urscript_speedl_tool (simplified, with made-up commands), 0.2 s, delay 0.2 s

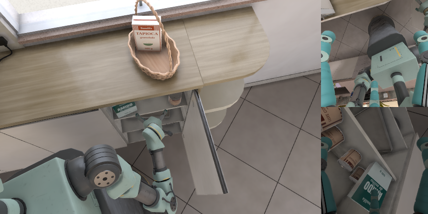R -68 1080 368, -7 84 54, -80 27 -53, 142, tips 0 -86 144, 74 43 144, -74 43 144. L -491 384 228, 0 100 0, 88 0 47, 142, tips 0 82 147, 71 -41 147, -71 -41 147. Camera 1956, -2 92 38, 100 2 0

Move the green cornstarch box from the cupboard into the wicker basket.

right: speedl(in_tool([-0.062, 0.082, -0.034, 0.04, -0.47, -0.27]), a=5)
right: rq_move(0)
right: set_thumb([0.000, 0.000, 0.000])
right: set_index([0.000, 0.000, 0.000])
right: set_middle([0.000, 0.000, 0.000])
left: speedl(in_tool([0.000, -0.002, 0.000, 0.00, 0.00, 0.00]), a=5)
left: rq_move(0)
left: set_thumb([0.000, 0.000, 0.000])
left: set_index([0.000, 0.000, 0.000])
left: set_middle([0.000, 0.000, 0.000])
